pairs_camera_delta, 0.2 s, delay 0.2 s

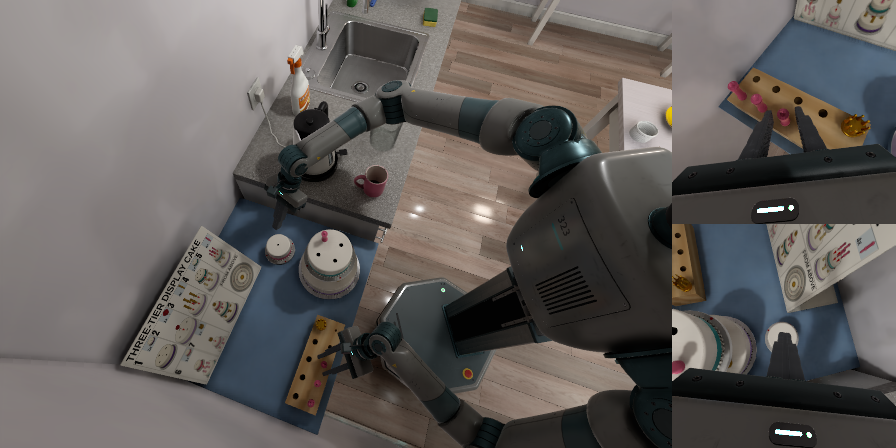R -194 3 1083, -30 68 67, -77 -59 25, 0. L -34 433 1017, -63 50 59, -33 -86 39, 39. Base. Camera 1196, 2 -42 -91

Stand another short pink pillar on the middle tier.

R: position x=+0 y=+0 z=+0 grip=+1 | L: position x=+0 y=+0 z=+0 grip=-29 | base forward=+0 left=+0 turn_left=+0.0
